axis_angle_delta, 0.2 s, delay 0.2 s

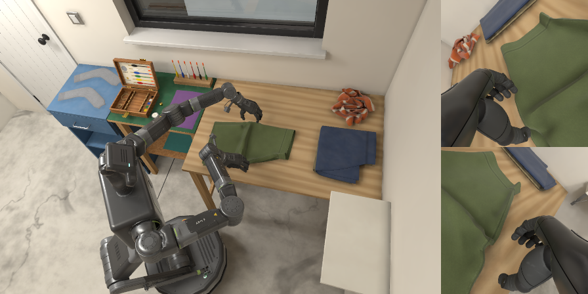R 491 84 57, 5 4 -100, 93 -36 3, 62, tips 15 9 124, 21 85 125, 4 86 125, -13 86 121, -28 88 109. L 678 306 64, 0 0 -100, -76 65 0, 62, tips 15 -8 124, 21 -85 125, 4 -85 125, -13 -86 122, -28 -88 109. Base. Camera 303 -658 1401, 10 55 -83, 91 -39 -15

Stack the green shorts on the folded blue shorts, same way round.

right position: 3.1 4.0 0.0; rotation: -0.36 0.46 -0.82 6.3; gripper: 6.2; thumb: 0.0 -0.1 0.0; index: 0.0 0.0 0.0; middle: 0.0 0.0 0.0; ring: 0.0 0.0 0.0; little: 0.0 0.0 0.0
left position: 0.3 0.2 -0.7; rotation: 0.73 -0.58 -0.36 0.1; gripper: 6.2; thumb: 0.0 0.0 0.0; index: 0.0 0.0 0.0; middle: 0.0 0.0 0.0; ring: 0.0 0.0 0.0; little: 0.0 0.1 0.0
base: 0.0 0.0 0.0
